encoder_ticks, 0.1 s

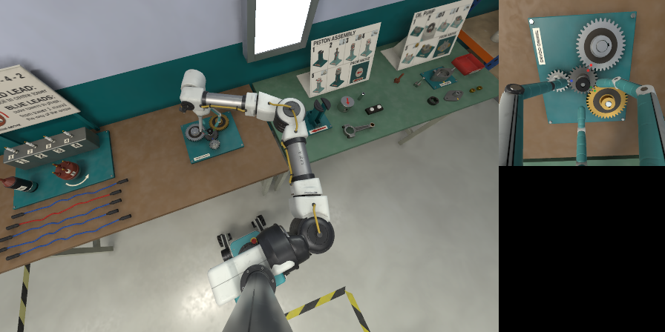R joints 104 23 -94 81 98 -90 96, 688 -69 113, 0 1 -100, 79 -61 -1, 59, tips 0 -36 199, 31 19 199, -31 17 200. Torso joints 280. Base. Camera 114 -29 958, 32 -15 -93, -43 -90 0
3230,2305,982,2972,3159,1021,3143,59,0,-36,199,31,19,199,-31,17,200,280,0,0,2048

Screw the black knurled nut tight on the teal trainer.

3273,2337,1006,3034,3195,980,3179,59,0,-36,199,31,18,199,-32,18,199,280,0,0,2048
